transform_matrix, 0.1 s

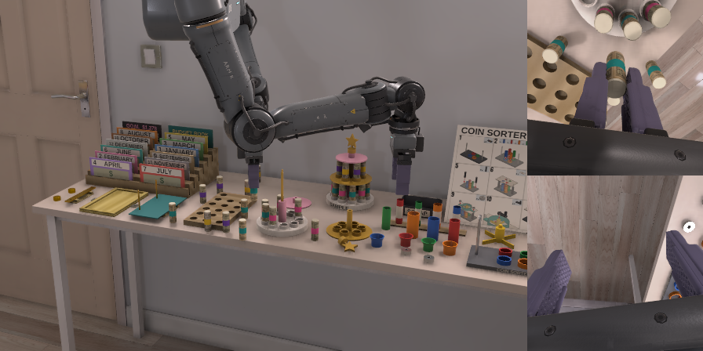R 483 -87 287, 0 0 -100, 0 100 0, 94. L 100 276 147, 1 -3 -100, 18 -98 3, 19. Base. Camera 309 -1626 824, -9 94 -32, 100 9 -1
right matrix: -1.000 0.000 0.000 0.483 0.000 1.000 0.000 -0.087 0.000 0.000 -1.000 0.287; gripper: 0.094
left matrix: 0.983 0.185 0.009 0.100 0.185 -0.982 -0.025 0.276 0.004 0.026 -1.000 0.147; gripper: 0.019
base: 0.000 0.000 0.000

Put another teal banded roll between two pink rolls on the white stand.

left matrix: 0.945 0.327 0.012 0.112 0.327 -0.945 -0.024 0.290 0.004 0.027 -1.000 0.152; gripper: 0.017
